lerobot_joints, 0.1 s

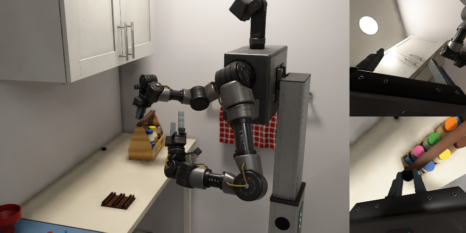R joints 54 -6 -41 62 69 -105 160, 694 -114 256, 33 -8 -94, -21 -98 1, 24. L joints -25 22 9 120 -31 64 111, 303 240 378, 26 -59 77, 56 -55 -62, 110. Torso joints 937. Base. Camera -344 1582 824, 42 -86 -28, -90 -44 -1
{"right_j1.pos": 54.4, "right_j2.pos": -6.3, "right_j3.pos": -40.7, "right_j4.pos": 61.6, "right_j5.pos": 68.7, "right_j6.pos": -105.2, "right_j7.pos": 160.3, "right_grip.pos": 22, "left_j1.pos": -25.3, "left_j2.pos": 21.8, "left_j3.pos": 9.0, "left_j4.pos": 120.2, "left_j5.pos": -31.4, "left_j6.pos": 63.8, "left_j7.pos": 111.0, "left_grip.pos": 100, "t1.pos": 936.8, "forward.pos": 0.0, "left.pos": 0.0, "turn_left.pos": 0.0}

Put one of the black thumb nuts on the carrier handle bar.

{"right_j1.pos": 54.1, "right_j2.pos": -6.7, "right_j3.pos": -39.2, "right_j4.pos": 61.2, "right_j5.pos": 68.3, "right_j6.pos": -104.3, "right_j7.pos": 159.7, "right_grip.pos": 0, "left_j1.pos": -25.3, "left_j2.pos": 21.8, "left_j3.pos": 9.0, "left_j4.pos": 120.2, "left_j5.pos": -31.4, "left_j6.pos": 63.8, "left_j7.pos": 111.0, "left_grip.pos": 100, "t1.pos": 936.7, "forward.pos": -0.1, "left.pos": 0.0, "turn_left.pos": 0.0}
